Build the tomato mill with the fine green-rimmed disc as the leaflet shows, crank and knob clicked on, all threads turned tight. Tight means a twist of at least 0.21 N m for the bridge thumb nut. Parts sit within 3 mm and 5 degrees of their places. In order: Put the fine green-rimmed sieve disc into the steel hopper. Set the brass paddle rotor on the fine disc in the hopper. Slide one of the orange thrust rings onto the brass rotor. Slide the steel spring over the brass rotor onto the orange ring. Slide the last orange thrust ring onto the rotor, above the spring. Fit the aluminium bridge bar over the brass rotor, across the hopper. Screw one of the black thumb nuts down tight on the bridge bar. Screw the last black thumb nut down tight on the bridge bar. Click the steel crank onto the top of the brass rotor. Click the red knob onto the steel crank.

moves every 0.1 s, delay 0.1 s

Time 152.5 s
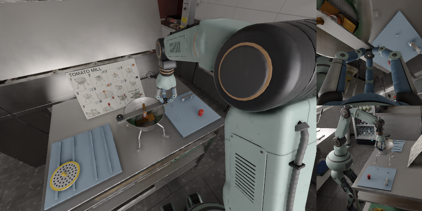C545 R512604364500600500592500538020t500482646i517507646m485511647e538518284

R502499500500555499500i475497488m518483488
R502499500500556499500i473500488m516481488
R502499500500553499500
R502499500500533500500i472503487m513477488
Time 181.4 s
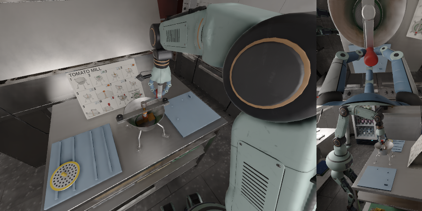C545 R504592360496600502506498600018t500485644i518510646m486509645e538516279

Rt500524485i467482477m529482478
Rt500522487i469483479m527484481
Rt500517491i476486486m521487487
Rt500506497i491495496m508495496
Rt500499500i501500500m499500500
Rt500497500i502501500m498501500
Rt500496500i504502500m497502500
R500501500t500481501i514509500m484509500
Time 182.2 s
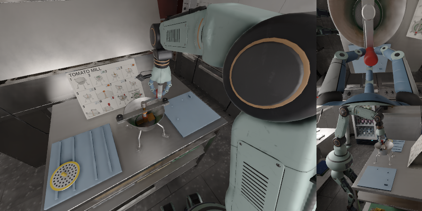C545 R504592360496600502506498600025t500482645i520512646m484510646e538516279

Rt500473501i522513500m476513500
Rt500479501i516509500m481510501
Ri508504500
Rt500497500
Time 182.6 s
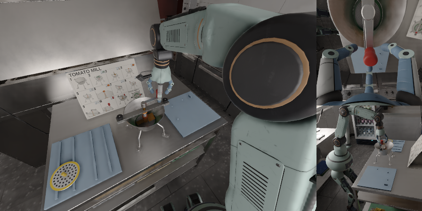C545 R504592360496600502506498600071t500456647i539522647m463522647e538516279

hold
hold
R500499500
R500494500
R500488500
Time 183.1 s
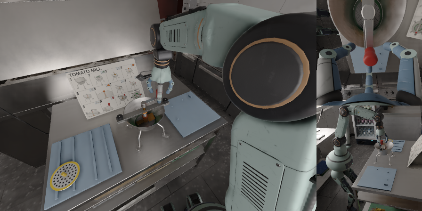C545 R504591360496600502506498600074t500455647i539522647m461522647e538515279

R500480500
R501473498
R504467489
R509465478
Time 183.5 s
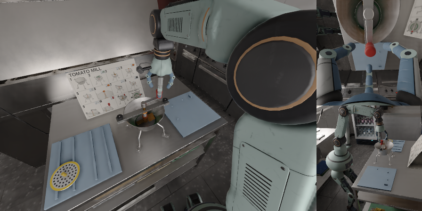C545 R505580358496600502506498600074t500455647i539522647m461522647e539514275

R514472466
R518482457
R519489454
R518493457
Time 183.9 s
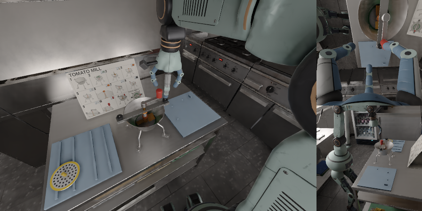C545 R513570338496600503506497600074t500455647i539522647m461522647e546508258

R514496466
R509498478
R504500489
hold
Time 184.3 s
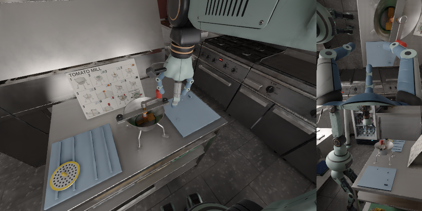C545 R516569330496600503506498600074t500455647i539522647m461522647e550507247

hold
hold
hold
hold
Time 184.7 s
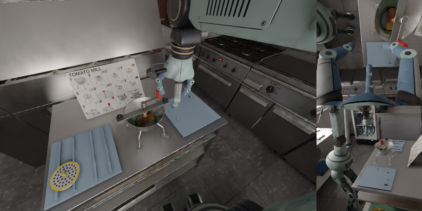C545 R516569330496600502506498600074t500455647i539522647m461522647e550507247

hold
hold
hold
hold
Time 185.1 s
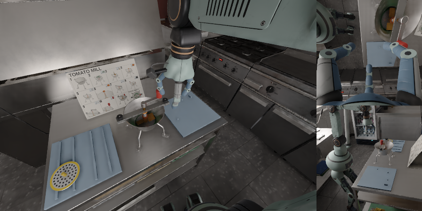C545 R516569330496600502506498600074t500455647i539522647m461522647e550507247

hold
hold
hold
hold
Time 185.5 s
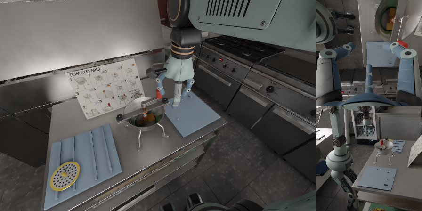C545 R516569330496600502506498600074t500455647i539522647m461522647e550507248

done
